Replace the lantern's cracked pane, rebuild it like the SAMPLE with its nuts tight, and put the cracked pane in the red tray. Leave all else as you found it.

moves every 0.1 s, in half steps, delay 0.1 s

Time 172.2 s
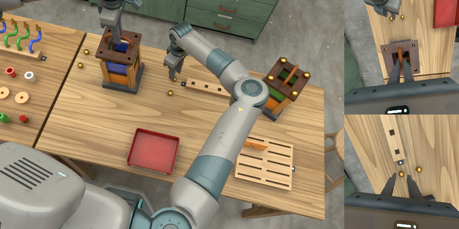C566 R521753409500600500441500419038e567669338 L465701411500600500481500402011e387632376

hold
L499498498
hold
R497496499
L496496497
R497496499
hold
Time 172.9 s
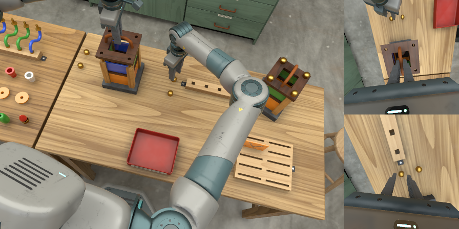C566 R521753409500600500441500419038e567669338 L465702411500600500481500402011e387633376

hold
hold
R498520496 L499510498
R499542498 L499520498
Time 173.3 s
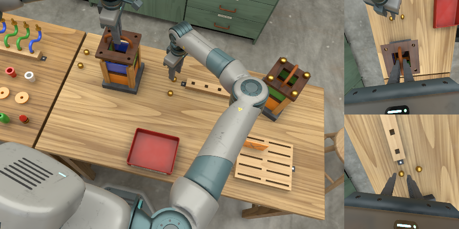C566 R521753409500600500441500419038e567669338 L465702411500600500481500402011e387633376

R499560498 L498532496499500498500
R497560499 L498534496
R497542499 L498536496
L498534496
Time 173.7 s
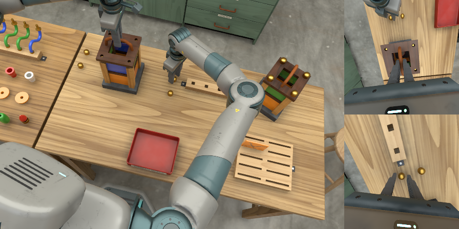C566 R521762409500600500441500419038e566674339 L465707411500600500481500402011e386635376

L499524498e506512504
hold
hold
R499498498500500500462
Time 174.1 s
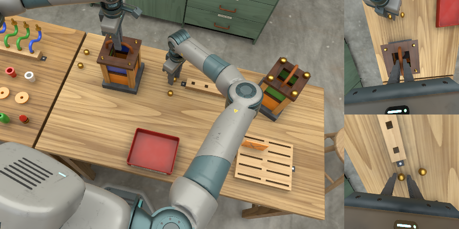C566 R521764409500600500441500419038e566676339 L465711411500600500481500402011e386637377

hold
hold
hold
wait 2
L498500496500498500525
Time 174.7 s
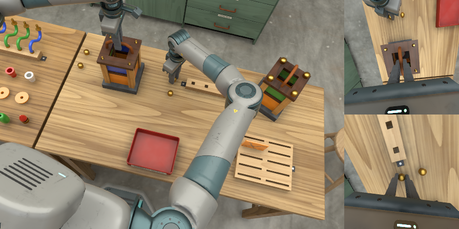C566 R521764409500600500441500419024e565676339 L465711411500600500481500402011e386637377

hold
hold
L499498498500500500500
R499480498500496500500 L499476498
R496448500500490500500 L499436498
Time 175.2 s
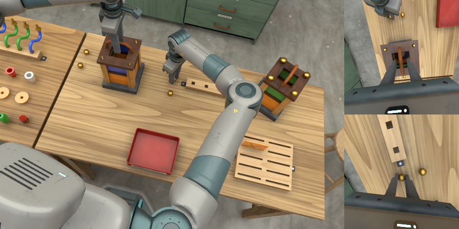C566 R521764409500600500441500419024e566675339 L465711410500600500481500402036e386637377

R483412502502468499500 L479412511500492500500
R467384506500434500500 L443414533500478500500
R449368510500402500500 L404446558500464500500e453484490
R438360515500380500500 L376484578500452500500e438502493
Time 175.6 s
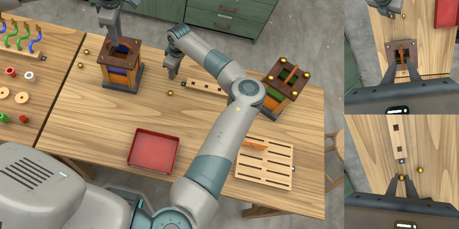C566 R519754409500600500453500412024e566670339 L463701412500600500485500401036e385633376

R433358518500370500500 L367530583500444500503e435524499
R431356519500364500500 L378574577500440500500e439546504
R432354516500362500500 L396612564501438502500e451562509
R432354516500360500500 L413638553501440502500e463574512
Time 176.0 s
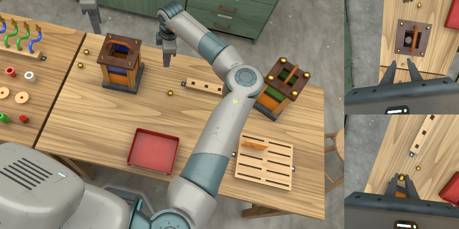C566 R508729413500600500527500404024e557656344 L441704426501600499517499401039e372637375

R432354516500360500500 L422650546501442502500e473580514
R432356516500362500500 L428654543501442502500e479586513
R422372519502362499500 L431654541501444502500e488584511
R408402522502364499500 L435648540503446501500
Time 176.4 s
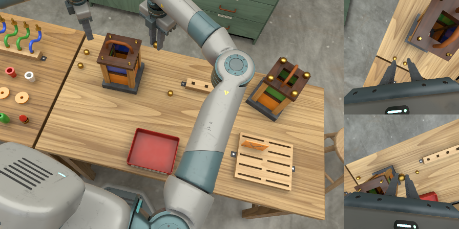C566 R497707416499600500586500449024e545646347 L429728434500600499547499412039e367649377

R403444522502378499500 L445636532503454501500
R414486521501404497500 L458616523503466501500
R438510515500434500500 L475586513502480499500
R467516506 L489550505
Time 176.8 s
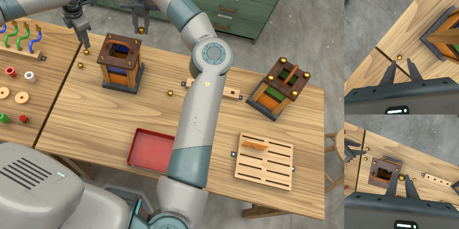C566 R484698420500600500600500504024e533643350 L421747439500600499566500425039e366658377

hold
L501502497501498502500
L501498497
hold
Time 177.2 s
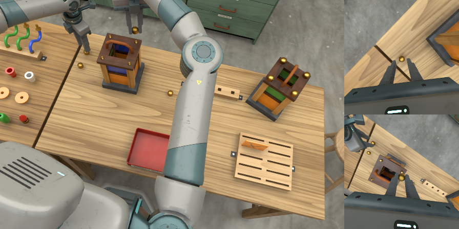C566 R480700421500600500598500519024e529644351 L420754440500600500569500428039e366662378

R499498498502500499500
hold
hold
hold
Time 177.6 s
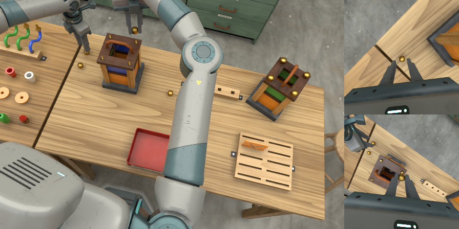C566 R480700421500600500598500520024e529644351 L419754440500600500569500428039e366662378

hold
R503498496 L503496496
R504498496 L504496496
R506498495
hold
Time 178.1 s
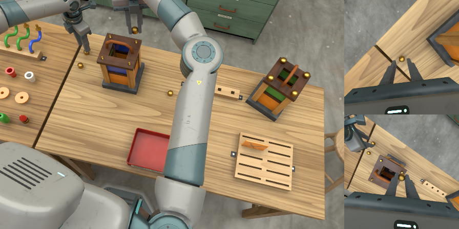C566 R480700421500600500598500520024e529644351 L420754440500600500569500428039e366662378

L503496496
hold
hold
R501524497 L501520497
R503550496 L501542497e515526504
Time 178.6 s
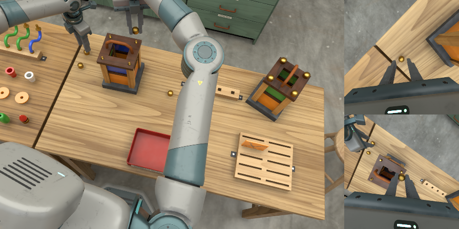C566 R480700421500600500598500520024e529645351 L420753440500600500569500428039e366662378

R503564496 L501558497
R503562496 L502558499
R501552497 L502540499
R500544496500506500500 L501522497502500499461
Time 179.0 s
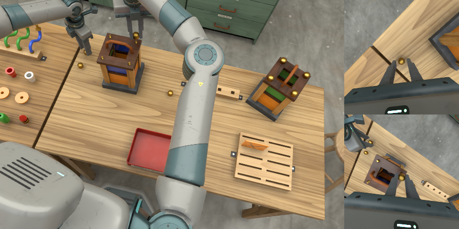C566 R480708421500600500598500519024e531649352 L420761440500600500569500428039e368666378

R500530496500546500500
R500516496500592500500
R501506497500626500500
R501500497501644502500
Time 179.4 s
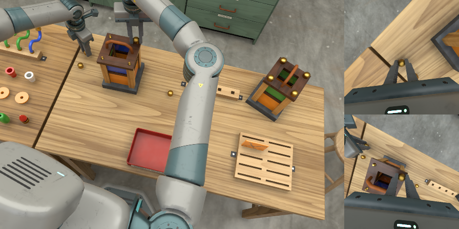C566 R480714421500600500600500500024e531652352 L420764440500600500569500428024e368667378

R501500497501650502500
R501500497500654500500
R501500497500654500500
R501500497500654500500
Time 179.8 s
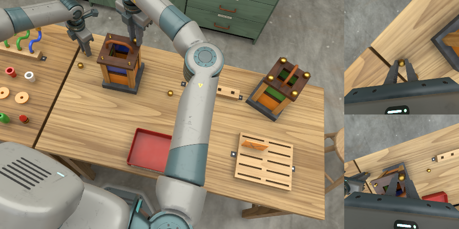C566 R480715421500600500571500429024e531651352 L420764440500600500569500428024e368667378

R501500497501654502500e492492502
R502500499501656502500
R502500499500656500500
R502500499500656500500
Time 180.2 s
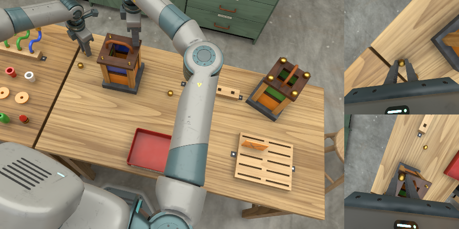C566 R480715421500600500495500400024e531650352 L420764440500600500569500428024e368668378

R504500498500654500500
R503500496500654500500
R504500498500654500500
R504500498500656500500
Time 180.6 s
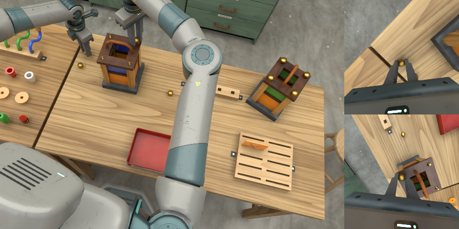C566 R480715421500600500416500445024e530648352 L420764440500600500569500428024e368668378

R503500496500656500500
R503500496502656499500
R503500496502654499500
R503500496500654500500
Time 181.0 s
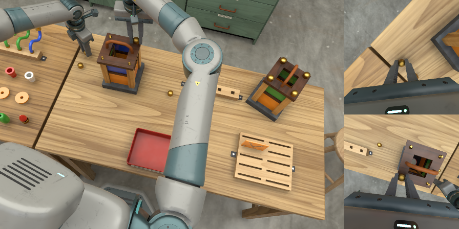C566 R480715421500600500401500515024e530647351 L420764440500600500569500428024e368668378

R503500496500654500500e488486499
R503500496500656500500
R503500496500656500500
R503500496500648500500
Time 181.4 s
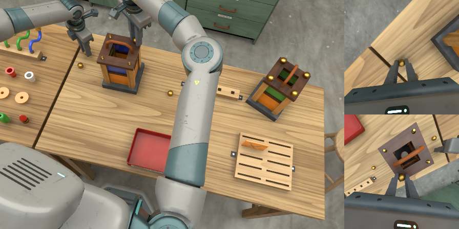C566 R480715421500600500445500583024e530644351 L420764440500600500569500428024e368668378

R503500496500608500500
R503498496500564500500
hold
hold
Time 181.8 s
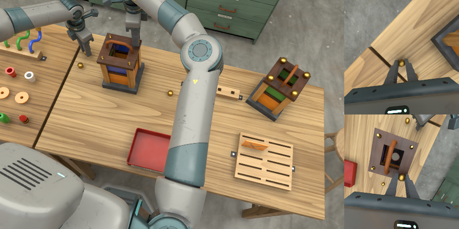C566 R480715421500600500506500600024e530642350 L420764440500600500569500428024e368668378

hold
hold
R503500496500454500510
R503500496500406500500
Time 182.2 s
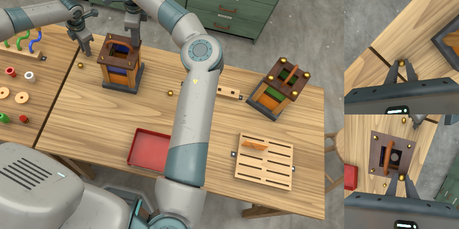C566 R480715421500600500510500599026e530642350 L420764440500600500569500428024e368668378

R501500497500368500500
R501498497500354500500
R501498497500348500500
R503498496502346499500
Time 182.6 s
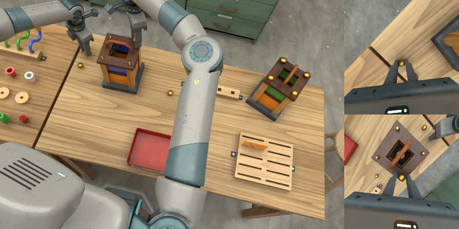C566 R480715421500600500455500589034e530644351 L420764440500600500569500428024e368668378

R501498497502346499500
R501498497502346499500
R501498497500346500500
R501498497500346500500
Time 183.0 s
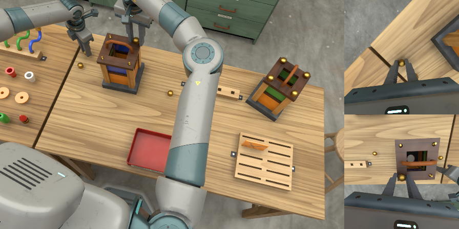C566 R480715421500600500401500517034e531647351 L420764440500600500569500428024e368668378

R501498497500346500500
R501498497500344500500
R503498496500344500500
R503498496500344500500
